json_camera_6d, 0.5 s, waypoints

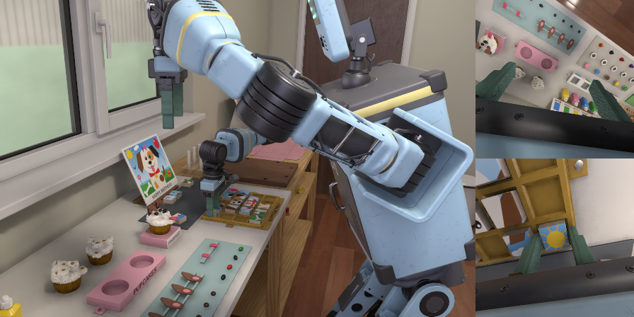R -85 176 1386, -2 95 31, -31 28 -91, 40. L -131 -86 828, -2 95 30, -1 30 -95, 110. Base. Camera 605, 2 -95 -30
{"right": {"position": [-0.085, 0.176, 1.386], "rotation": [0.950, 0.115, -0.290, -0.311, 0.284, -0.907], "gripper": 0.040}, "left": {"position": [-0.131, -0.086, 0.828], "rotation": [1.000, 0.026, -0.005, -0.013, 0.300, -0.954], "gripper": 0.110}, "base": [0.000, 0.000, 0.000]}

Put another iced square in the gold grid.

{"right": {"position": [-0.098, 0.154, 1.376], "rotation": [0.952, 0.114, -0.284, -0.305, 0.284, -0.909], "gripper": 0.040}, "left": {"position": [-0.131, -0.086, 0.828], "rotation": [1.000, 0.026, -0.005, -0.013, 0.300, -0.954], "gripper": 0.110}, "base": [0.000, 0.000, 0.000]}
